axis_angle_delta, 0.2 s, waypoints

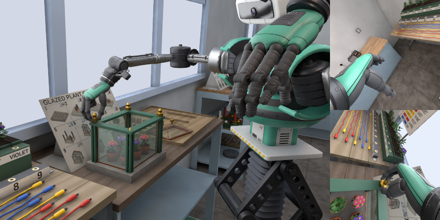R 572 -226 211, -1 -1 -100, 91 41 -1, 17, tips 13 31 124, 25 62 125, 7 63 125, -10 43 56, -22 42 51. L 299 484 451, 0 1 -100, -91 -42 0, 96, tips 15 12 123, 21 -106 124, 4 -106 125, -13 -107 122, -28 -104 102. Base. Camera 528 887 550, -19 -95 -26, -98 18 5

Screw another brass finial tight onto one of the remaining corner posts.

right position: 0.0 0.1 0.1; rotation: 0.00 0.00 -1.00 25.5; gripper: 0.2; thumb: 0.4 1.6 -0.5; index: -0.2 -0.9 -0.3; middle: 0.0 -0.8 -0.3; ring: 0.0 0.0 0.0; little: 0.0 0.0 0.0
left position: 0.0 0.0 0.0
base: 0.0 0.0 0.0
